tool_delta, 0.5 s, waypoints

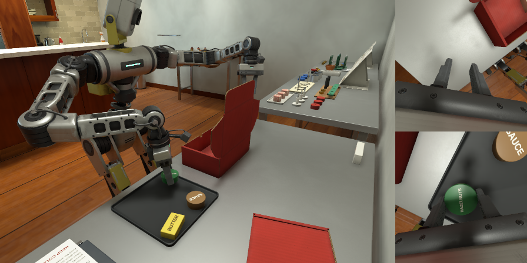R -98 453 649, 17 98 3, 16 0 -99, 56. L 234 289 1073, -2 97 -26, -100 -5 -7, 35. Base. Camera 1301, -1 42 91, 100 1 0

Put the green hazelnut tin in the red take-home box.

R569458441492500542497 L500500501501500500500 B500500500
